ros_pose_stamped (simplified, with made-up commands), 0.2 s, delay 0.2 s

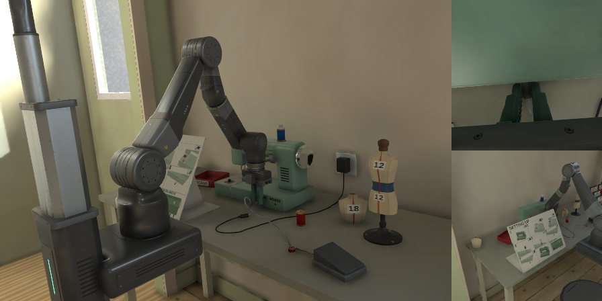R 532 -5 34, -2 0 -100, 0 -100 0, 12. Base. Camera -446 -937 524, 65 73 -21, 73 -68 -8
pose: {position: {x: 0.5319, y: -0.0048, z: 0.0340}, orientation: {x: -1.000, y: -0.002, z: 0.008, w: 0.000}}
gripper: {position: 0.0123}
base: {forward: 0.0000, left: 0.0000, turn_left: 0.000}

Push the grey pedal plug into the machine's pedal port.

pose: {position: {x: 0.5430, y: -0.0046, z: 0.0342}, orientation: {x: -1.000, y: -0.001, z: -0.001, w: 0.000}}
gripper: {position: 0.0000}
base: {forward: -0.0002, left: 0.0000, turn_left: 0.000}
